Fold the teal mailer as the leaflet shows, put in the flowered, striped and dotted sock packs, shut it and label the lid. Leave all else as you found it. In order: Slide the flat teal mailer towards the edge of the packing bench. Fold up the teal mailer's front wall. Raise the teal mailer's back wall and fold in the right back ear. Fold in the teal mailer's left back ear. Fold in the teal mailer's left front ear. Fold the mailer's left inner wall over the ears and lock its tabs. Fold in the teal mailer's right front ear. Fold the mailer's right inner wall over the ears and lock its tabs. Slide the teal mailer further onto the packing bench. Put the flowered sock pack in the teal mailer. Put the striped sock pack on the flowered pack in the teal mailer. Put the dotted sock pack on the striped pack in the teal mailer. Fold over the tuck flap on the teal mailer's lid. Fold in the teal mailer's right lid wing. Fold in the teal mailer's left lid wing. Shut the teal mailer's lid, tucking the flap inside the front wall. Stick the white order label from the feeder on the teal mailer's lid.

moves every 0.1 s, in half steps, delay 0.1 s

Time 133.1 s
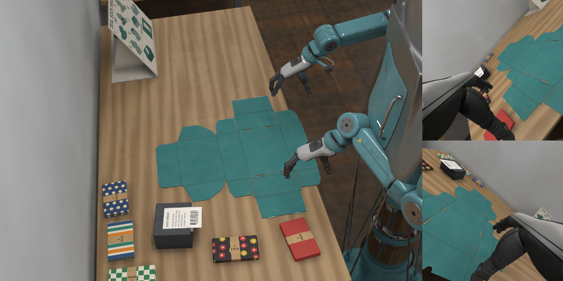C545 R554786592500600500400500503096t515488623i521606624m504606625e649724604 L558788504500600500600500497096t515512623i521394624m504394625e615747437

hold
Le488500494
Le468498485
Le453494479
Le454492481
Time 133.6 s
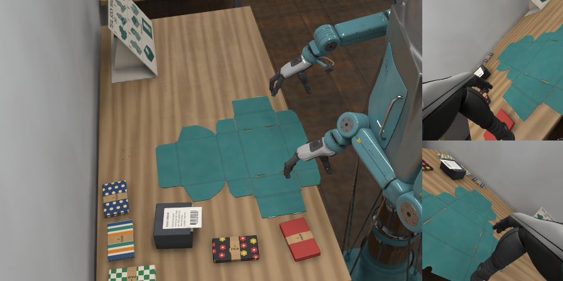C545 R554786592500600500400500503096t515488623i521606624m504606625e649724604 L558788504500600500600500497096t515512623i521394624m504394625e609746434

hold
hold
hold
B499498500
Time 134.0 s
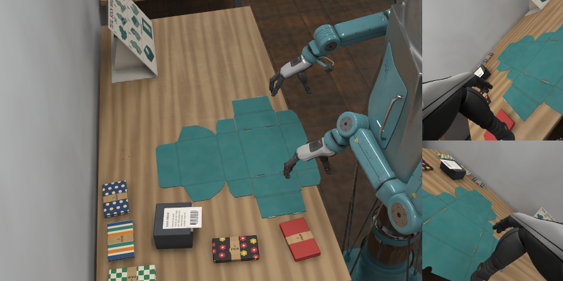C545 R554786592500600500400500503096t515488623i521606624m504606625e649724604 L558788504500600500600500497096t515512623i521394624m504394625e606745433

B496493502
B491486504
B486477506
B481470508
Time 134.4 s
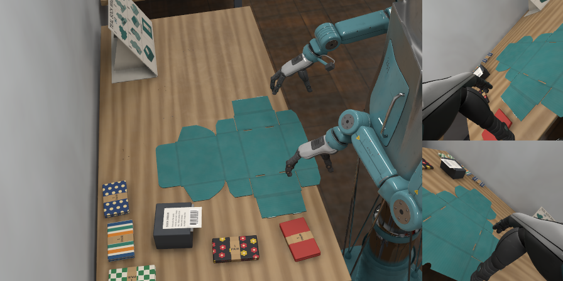C545 R556786595500600500400500502096t515488623i521606624m504606625e650724607 L560788507500600500600500498096t515512623i521394624m504394625e608745436

B477463510
B473458511
B471453512
B468448514
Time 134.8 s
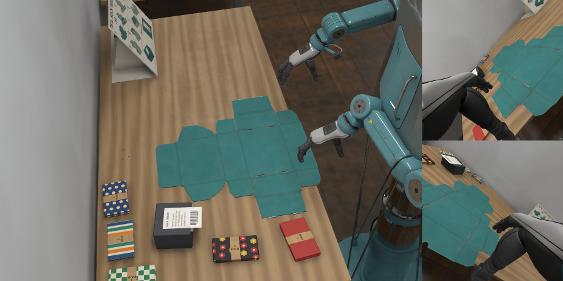C545 R566786612500600500400500499096t515488623i521606624m504606625e659724628 L573788524500600500600500501096t515512623i521394624m504394625e624745456

B466445515
B465443515
B465442515
B464441515
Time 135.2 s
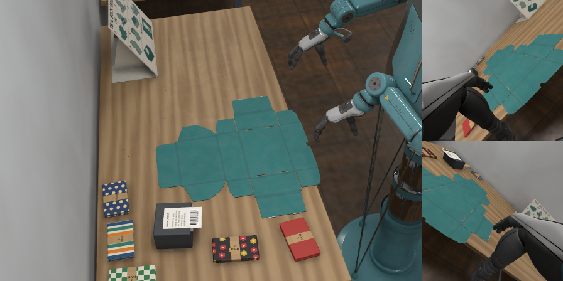C545 R576786634500600500400500494096t515488623i521606624m504606625e669724655 L588788547500600500600500506096t515512623i521394624m504394625e642745480

B465442515
B466445515
B468448514
B470452513
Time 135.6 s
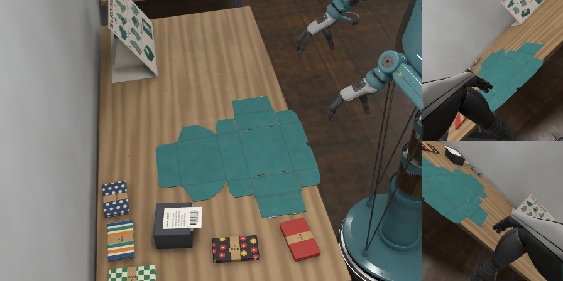C545 R586786656500600500401500490096t515488623i521606624m504606625e677724681 L601788569500600500599500510096t515512623i521394624m504394625e658745505

B473457512
B477462510
B481469508
B485476506
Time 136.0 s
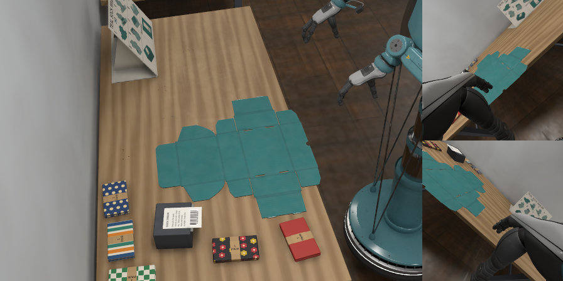C545 R592786671500600500401500486096t515488623i521606624m504606625e682724699 L610788585500600500599500513096t515512623i521394624m504394625e669745523

B489483505
B494491503
hold
hold
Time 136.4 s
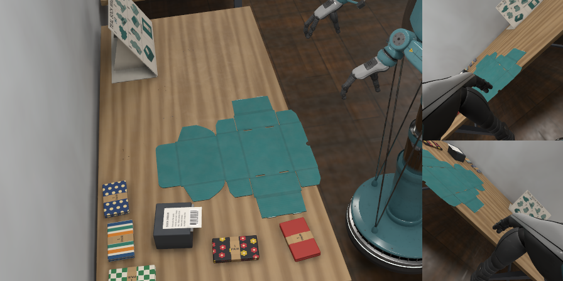C545 R593786675500600500401500485096t515488623i521606624m504606625e684724704 L612788590500600500599500514096t515512623i521394624m504394625e672745528

B500500500
R500504500 L500504500
R501512502e500510500 L502510503e500512500
R500520500e500520500 L501520502e500522500
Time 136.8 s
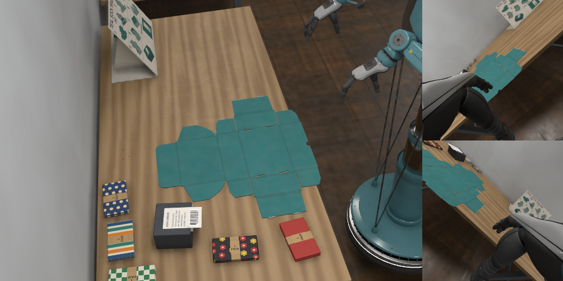C545 R593786675500600500401500485096t515488623i521606624m504606625e684724704 L612789589500600500599500514096t515512623i521394624m504394625e672745528

R499528498e500530500 L499530498e500532500
R500536500e500536500 L499536498e500538500
R501544502e500542500 L500544500e499544498
R501550502e500544497 L501550502e499546498
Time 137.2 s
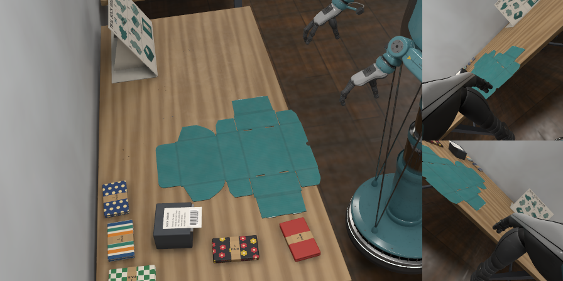C545 R593794675500600500401500485096t515488623i521606624m504606625e684732704 L612797589500600500599500514096t515512623i521394624m504394625e672754528

R500554500e499546496 L500554500e500544500
R500550500e499544498 L500548500e500544500
R500546500e499542498 L500546500e500544500
R500544500e499542498 L500544500e500544500
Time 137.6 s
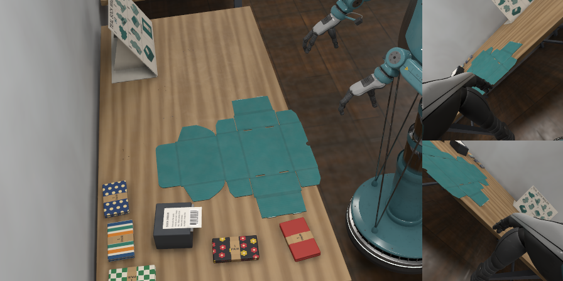C545 R593805675500600500401500485096t515488623i521606624m504606625e684741703 L612807589500600500599500514096t515512623i521394624m504394625e672763528

R500540500e500540500 L500542500e499544498
R500540500e498540501 L500542500e497544500
R500544500e497542500 L500544500e497544500
R500544500e499542498 L500542500e497544500
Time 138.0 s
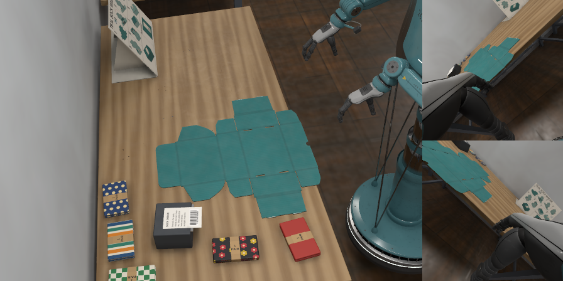C545 R593814675500600500401500485096t515488623i521606624m504606625e684750703 L612817589500600500599500514096t515512623i521394624m504394625e672772528

R500544500e499542498 L500544500e499544498
R500542500e497540500 L500542500e497544500
R500542500e497540500 L500542500e497544500
R500544500e497540500 L500544500500500497500e498544501
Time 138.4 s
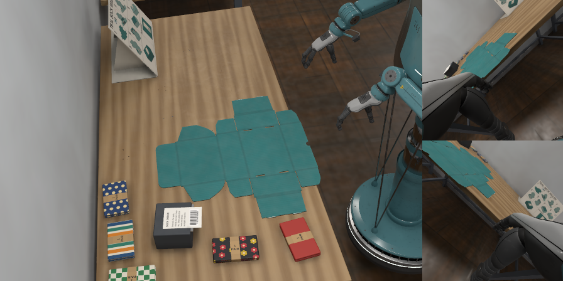C545 R593823675500600500401500485096t515488623i521606624m504606625e683758703 L612825589500600500599500514096t515512623i521394624m504394625e671782528

R500544500e499540498 L502548499e500544500
R500540500e499540498 L503546500500500497500e500544500
R500542500e499540498 L503548500500500497500e497544500
R500544500e497540500 L504552502500500497500e497544500
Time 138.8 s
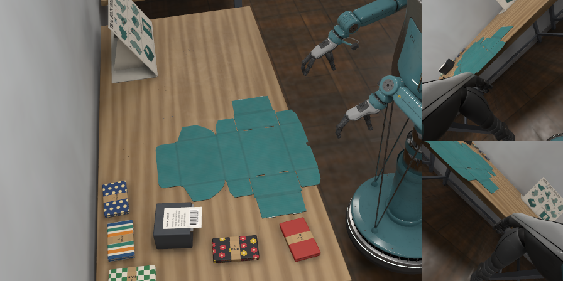C545 R593832675500600500401500485096t515488623i521606624m504606625e683766703 L613835589502600500599498514096t515512623i521394624m504394625e671791528

R500542500e497538500 L503550500500500497500e497544500
R500542500e499538498 L503550500500500497500e500544500
R500542500e499538498 L503550500502500496500e498544501
R500542500e499538498 L504550502501500494500e497544500
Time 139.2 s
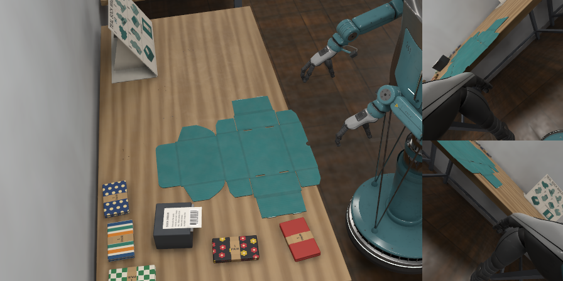C545 R593841675500600500401500485096t515488623i521606624m504606625e683774703 L614846590505600501599495514096t515512623i521394624m504394625e671800528

R500542500e499538498 L503550500e497544500
R500544500e499538498 L503550500500500497500e497544500
R500544500e498538497 L506552501501500494500e499544498
R500542500e498538497 L506550501e499544498
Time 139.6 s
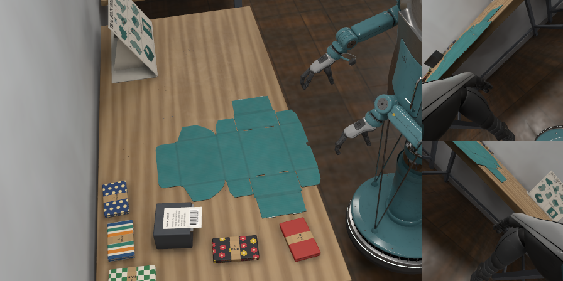C545 R593850675500600500401500485096t515488623i521606624m504606625e683782702 L614857590508600501599492514096t515512623i521394624m504394625e670809528

R500542500e498538497 L506552501502500496500e500544500
R500538500e499536498 L506548501502500496500e499544498
R500532500e500534500 L503540500499500496500e496544501
R500524500e500526500 L503530500500500497500e496538501
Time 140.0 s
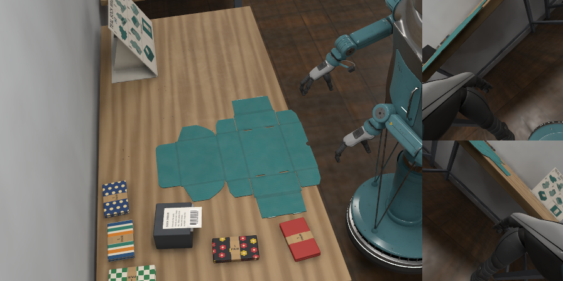C545 R593858675500600500401500485096t515488623i521606624m504606625e683790702 L616867590511599502598489514096t515512623i521394624m504394625e670819528

R500516500e500518500 L503520500e497524500
Re502508499 Le500508500
hold
L500502500
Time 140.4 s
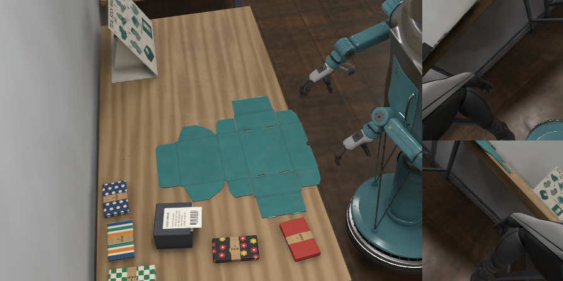C545 R593860675500600500401500485096t515488623i521606624m504606625e683792702 L616869590511599502598489514096t515512623i521394624m504394625e669822527

hold
hold
hold
R485464494 L465486469
R470426485500500497500 L432470437
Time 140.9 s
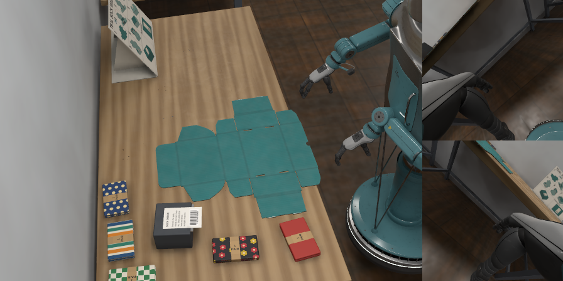C545 R592857675500600500401500485096t515488623i521606624m504606625e682792702 L614868588511599502598488514096t515512623i521394624m504394625e668822526

R461406480 L420454418
R461404480 L431442417e458488444
R460404478500500497500 L451422416498500501500
R456406476 L472406417
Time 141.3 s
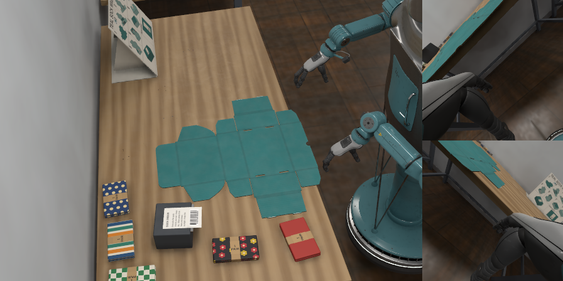C545 R584837670502600500401502486096t515488623i521606624m504606625e672790708 L599856571511599502598489514096t515512623i521394624m504394625e661819515

R448412470 L491396421
R440424463499500498500 L497390423
R431444452500500497500 L499390424e468480457
R421462445500500497500 L490396423
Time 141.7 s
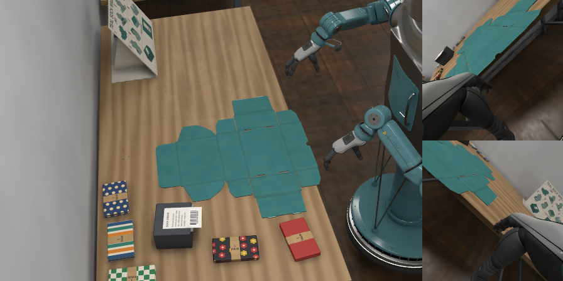C545 R572822663504600501401504486096t515488623i521606624m504606625e649790712 L598833554510599502598489514096t515512623i521394624m504394625e656816505

R415482438 L465412423
R412498435499500498500 L433436425498500501500
R414508430 L405468435
R414510430500500500500 L389496448
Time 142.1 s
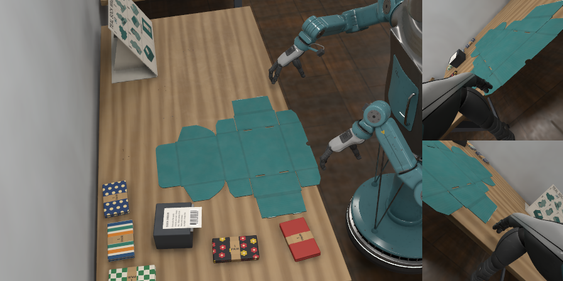C545 R555820649506600501401506486096t515488623i521606624m504606625e625795701 L586819539510599501598490514096t515512623i521394624m504394625e646810499

R418510435500500500500 L385510456
R420510438500500500500 L387514457
R424510440500500500500 L391514459
R428510442500500500500 L393516462
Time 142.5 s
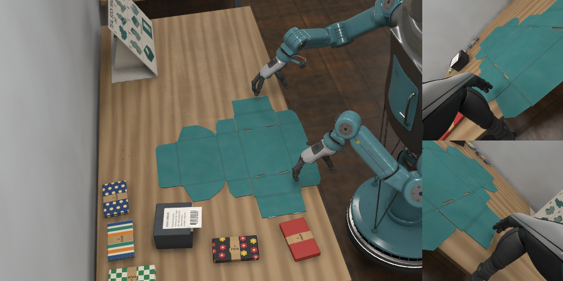C545 R540822638507600501401507486096t515488623i521606624m504606625e613798689 L565821531511599501598489514096t515512623i521394624m504394625e638806498

R431508445 L400516464500500503500
R435508450500500500500 L405514468
R441508452 L412512470
R444508455 L419512472
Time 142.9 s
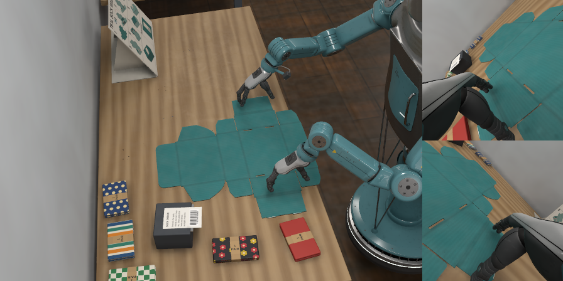C545 R525824625508600502401508486096t515488623i521606624m504606625e599796671 L542824523510599502598489514096t515512623i521394624m504394625e625799501

R448508460500500500500 L428512473
R455506466 L437512479
R475504479 L462508487
R492500493498500501500
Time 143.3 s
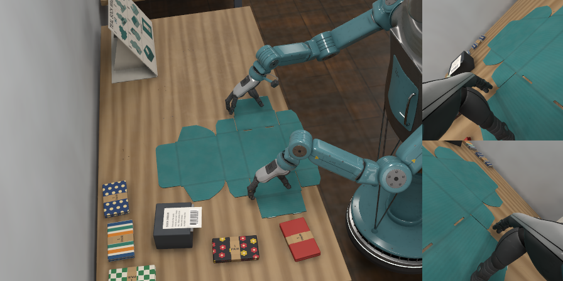C545 R516826618509600502401509486096t515488623i521606624m504606625e593792662 L530825518510599502598490514096t515512623i521394624m504394625e617793504

L500502500
R500500500
R500502500
hold
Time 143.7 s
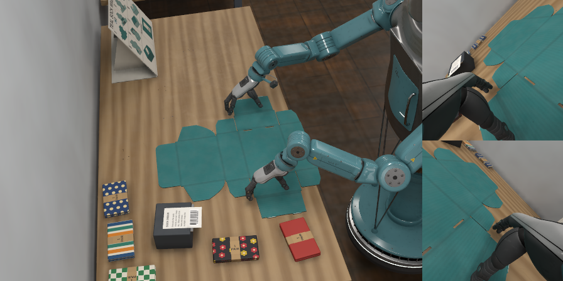C545 R516826618508600501401508486096t515488623i521606624m504606625e594792662 L530826518510600501599490514096t515512623i521394624m504394625e617794504

hold
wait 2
R507520502 L507520502
R514538504 L512536503
R511532504 L511530504
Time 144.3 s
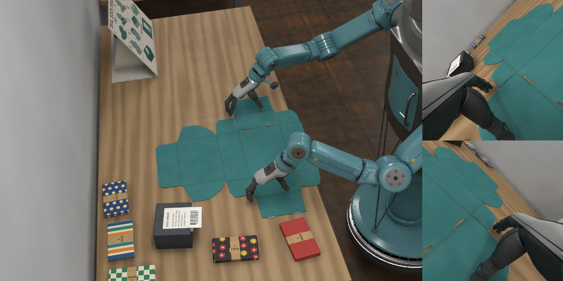C545 R517829619508600501401508486096t515488623i521606624m504606625e595794663 L531829518509600501599491514096t515512623i521394624m504394625e619795504

L506514501500500500500
hold
hold
Rm500499501 Lm500502501
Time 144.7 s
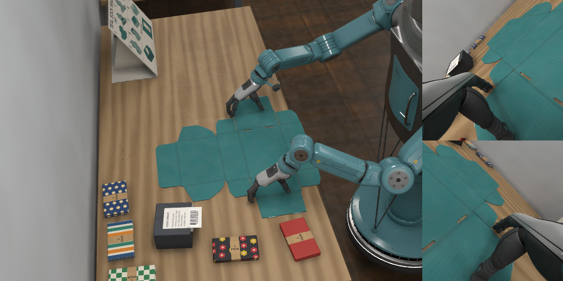C545 R517830619506600501401507486096t515488623i521606624m504607625e596795663 L532830518507600501599493514096t515512623i521394624m504393625e620796503

R506508501 L506508501
R512508503m500498501 L512508503
R532506505 L532506505
R560506508 L560506508m500505502e540522476
R580506511m500494502 L579506509m500506502
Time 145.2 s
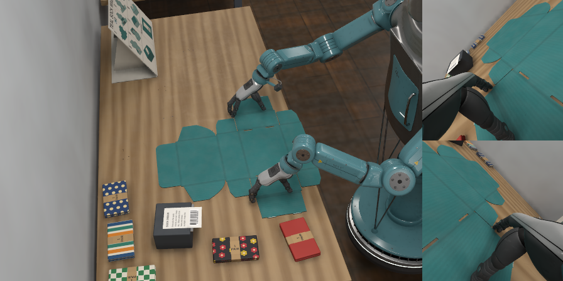C545 R522830619506600501401506486096t515488623i521606624m504610625e600798667 L536830519507600501599493514096t515512623i521394624m504390624e625799501

R586506511 L586506511m500506502
R580506511m499494502 L580506511m500506501
R569506509m499494501 L569506509m500506501
R549506507 L548506505
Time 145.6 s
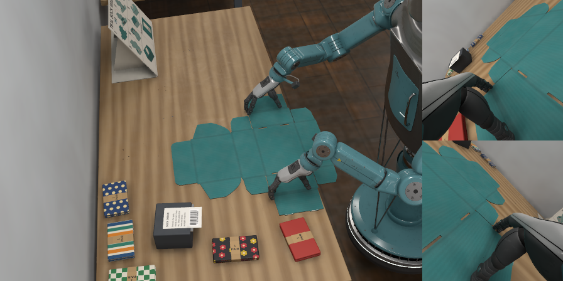C545 R538829622506600501401506486096t515488623i521606624m504608625e609803675 L552829521507600501599493514096t515512623i521394624m504392625e636804496

Rm500494501 L524506504m501506501
R508508501i500499500m500494501
hold
Rm501494501
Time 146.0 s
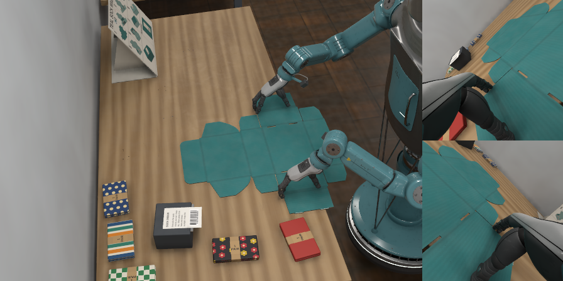C545 R542829622506600501401506486096t515488623i521606624m504607625e610804676 L556829522507600501599493514096t515512623i521394624m504393625e638805495

Lm500505501
R501504502497502492500t500502501i500492502m501497501 L504502505500502497500
R488490504481512482500t500508501i500487501m500499500 L508478532502512499500
R474474506461524470500t500512501i500491501 L513456564501522502500
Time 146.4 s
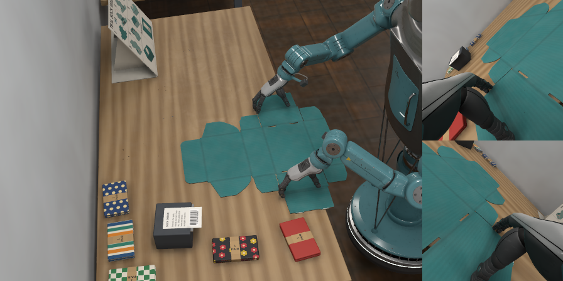C545 R541829622511599496401510489096t515490624i521599625m504606626e610803675 L557828524508600501599492511096t515512623i521394624m504397626e637805496

R463462509450530466500t500513501i500495500m500501500 L521460588500526503500m500499500
R462456510447532468500t500505501m500499500 L534484601501526504500m500496499
R461460508447532468500t500505502i500493501m500496501 L539500604501528504500
R458464508448532467500t500492498i500498500m500498500 L541506603501528504500
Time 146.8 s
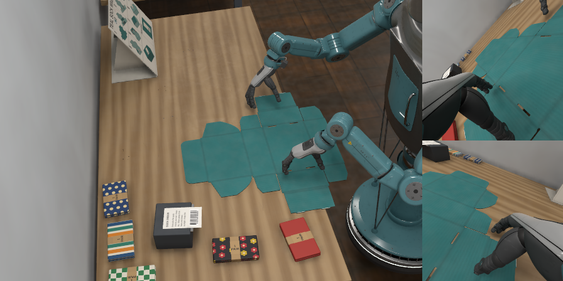C545 R534820623528585456405532503083t515501626i521593626m504605626e605801671 L563823544504600500600496492096t515512623i521394624m504395625e635807502

R454472506449530469500t500498499i500498500m500494500 L539510597501526504500
R451480506449530469500t500502498m500490499 L536516587501524504500
R450488504448532470500t500501499m500489500 L532526569501520504500
R450492504449532469500t500502499m500495500 L527538550501516504500
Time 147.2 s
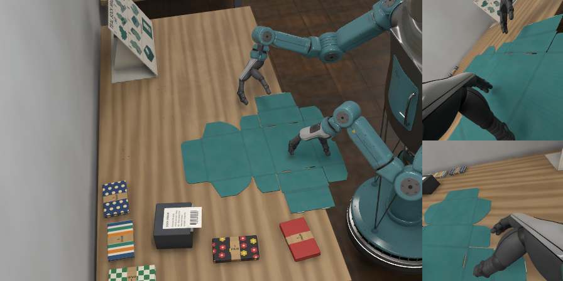C545 R526814623532559426415553506078t515500625i521591626m504596625e600798668 L569825561501600499597499476096t515512623i521394624m504394625e636810507

R450498501449532469500t500504500i500497500m500499500 L520532528500510513500
R452502500449532469500t501520500i500487500m500495500 L513518510497504522500
R452506500449532469500t500502500i500501500m500498500 L510512500495500535500
R455506495454530471500i500504500 L510514500494500543500e561512474
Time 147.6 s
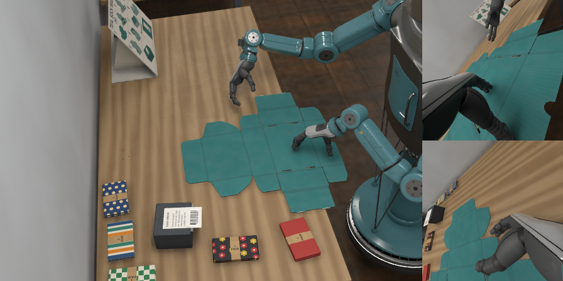C545 R514812622520515403433574498060t516512625i521583626m504590625e594793662 L573831566486599497595513471096t515512623i521394624m504394625e645813507

R473504466471520482500 L510516500495500545500e565510476
R492502432489508493500 L510514500495500542500e563510483
R501500415t500498500 L507510499497500528500
R503498413
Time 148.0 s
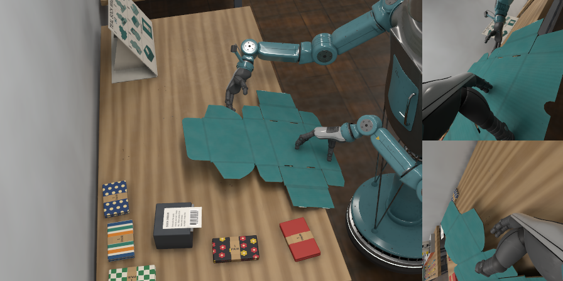C545 R510812613512501401439579493072t515504624i521591626m504591625e593792658 L574833566461592494588536469096t515512623i521394624m504394625e655815504

R502500422
R503502433 L497500500500500497500
R503500459 L493496498502500483500
L490490497505500468500
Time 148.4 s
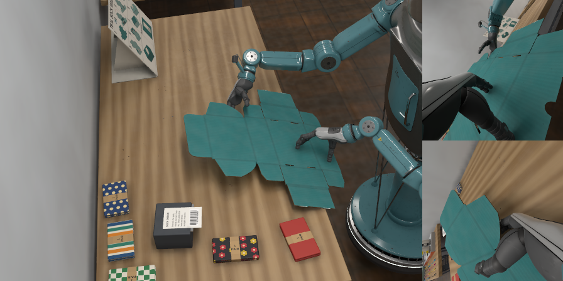C545 R511812597512501401439579494073t515503624i521591626m504591625e594794649 L574833566460592494588536469096t515513623i521394624m504394625e657815503

L489486499506500457500
R501498502 L490488500505500452500
R507488499501498504500 L492500499504500453500m500499500
R514476499503494513500 L492512499501500456500
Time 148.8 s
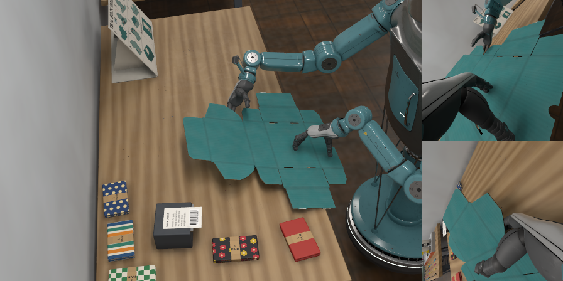C545 R511811597512501401438578494074t515503624i521592625m504591625e594795648 L572830566492600499595507471096t515513623i521394624m504395624e642812507

R535464503506486533500i500498500e531532532 L496518498499500470500m500498501
R556460506510480554500e544544562 L499520498499500483500
R576466509514474566500i500496500m500499500e558546579 Lm501497502
R586474511515474570500e565544569 Lm501497502
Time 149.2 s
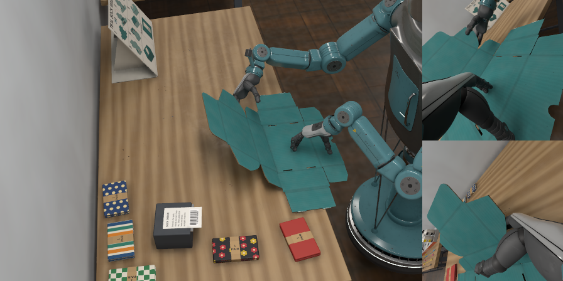C545 R522804598522514403417554490074t515503624i521592625m504592625e603803659 L572830566502600499596498471096t515513623i521394624m503395624e638811509

R588490514512476570500
R586502518509478569500m500498500 Lm501497502
R582514519508482565500 Lm501496502
R575524517507486561500i500498500
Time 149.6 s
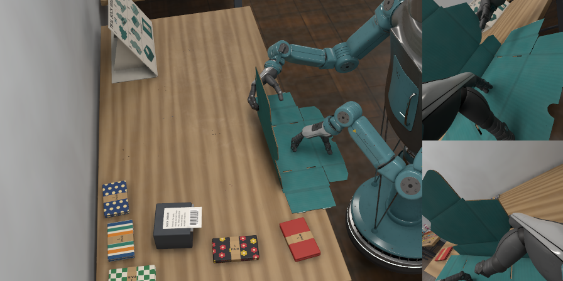C545 R539804601524532408403515480074t515503624i521591625m504592625e615810666 L572829566502600499596498471096t515513623i521394624m504395625e638811509

R562530514504490553500m500497499 Lm502496501
R553532512501492543500
R540528509501496530500 Lm502496500
R525520506501500517500i500501500m499497500 Lm501495499
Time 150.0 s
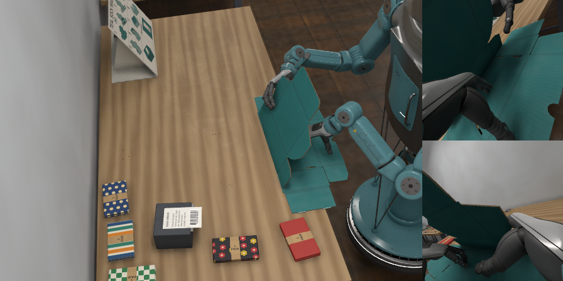C545 R552811604515542411406479474073t515503624i521589625m505592625e634817670 L572829565501600499596499471096t515513623i521394624m504395626e638811509

R489498499499500493500m499496500
R453476492499502467500
R416464485497508438500
R399464479494514418500
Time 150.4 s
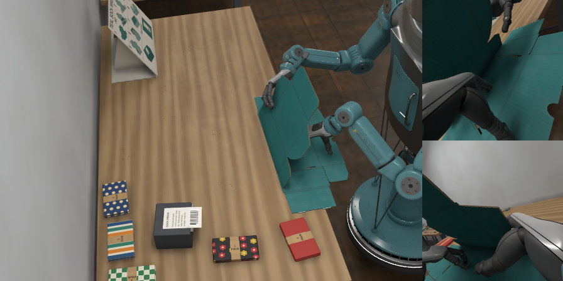C545 R547808603520539410404491475072t515503624i521590625m504590625e630816670 L572830565502600499596498471096t515512623i521394624m504394625e638811509

R386478476488520408500
R382498474485526407500m500500501
R389522479485530410500m500502500 Lm502495500
R403534493484532418500
